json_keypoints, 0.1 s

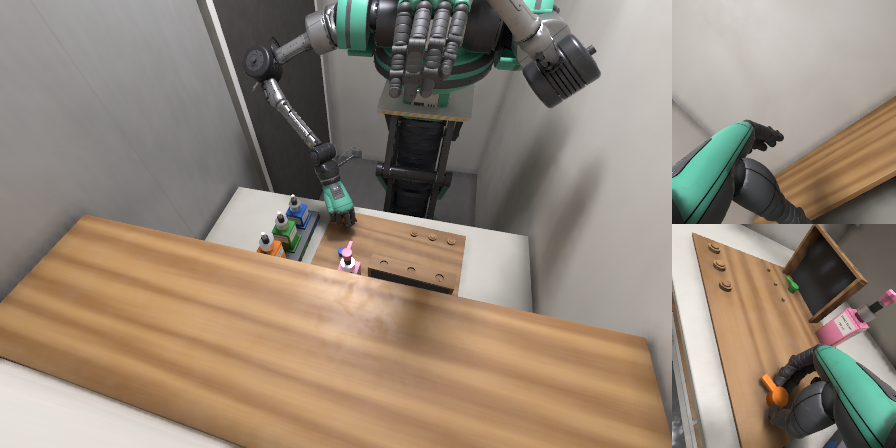R 353 -173 31, 0 0 -100, 77 64 0, 21, tips 15 28 124, 24 65 125, 6 63 126, -10 40 67, -21 39 60. L 582 2 624, 50 0 -87, -87 0 -50, 96, tips 15 12 123, 21 -106 124, 4 -106 125, -13 -107 122, -28 -104 102. Base. Camera 980 46 855, -57 -23 -78, -28 96 -8
{"right": {"points": [353.7, -173.6, 151.4, 337.7, -186.6, 31.4, 369.3, -160.4, 31.4], "thumb": [15.4, 27.8, 124.3], "index": [23.6, 64.8, 124.9], "middle": [6.1, 63.1, 125.7], "ring": [-10.1, 40.1, 66.6], "little": [-21.4, 38.9, 60.1]}, "left": {"points": [522.8, 1.5, 728.6, 531.8, 1.5, 595.7, 632.6, 1.9, 653.1], "thumb": [15.1, 12.0, 123.1], "index": [21.1, -105.6, 124.2], "middle": [4.0, -106.2, 125.3], "ring": [-12.5, -106.9, 121.5], "little": [-28.1, -104.4, 102.2]}, "base": [0.0, 0.0, 0.000]}

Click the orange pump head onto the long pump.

{"right": {"points": [353.7, -173.7, 151.3, 337.7, -186.7, 31.3, 369.4, -160.4, 31.3], "thumb": [15.4, 26.7, 124.2], "index": [23.6, 61.7, 124.9], "middle": [7.1, 63.8, 125.5], "ring": [-10.9, 40.2, 66.1], "little": [-20.6, 38.9, 59.7]}, "left": {"points": [523.0, 1.5, 728.6, 532.0, 1.5, 595.6, 632.7, 1.9, 653.0]}}
